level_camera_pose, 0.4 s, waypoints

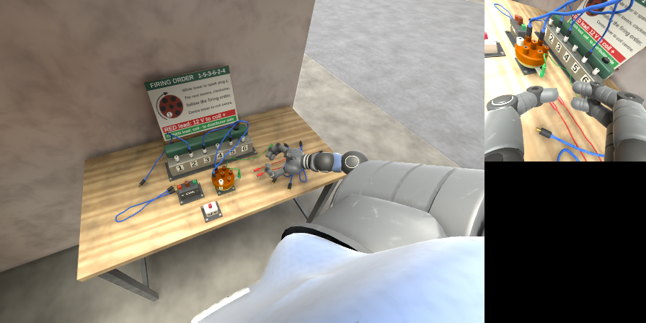R 112 749 632, -75 49 44, 28 -37 89, 21, tips 0 -22 159, 15 21 160, -15 21 160. Base. Head -38 50. Camera 900, 0 77 64, 100 0 0
R528687408425549544528463589021t500500500i500500500m500500500 B500500500 E500500

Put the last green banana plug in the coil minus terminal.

R537688420455558568506426567021
